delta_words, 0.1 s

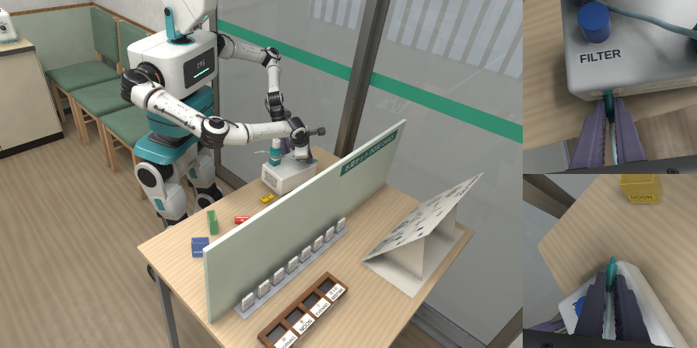R 244 859 1210, 35 83 44, -4 48 -88, 11. L 159 918 1307, 26 90 -34, -80 0 -61, 12. Base. Camera 972, 3 62 79, 100 -5 0

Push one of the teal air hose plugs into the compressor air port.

R left 1 down 28 tipnear 1 tipleft 1 close 11 L right 2 down 2 close 12 B500500500
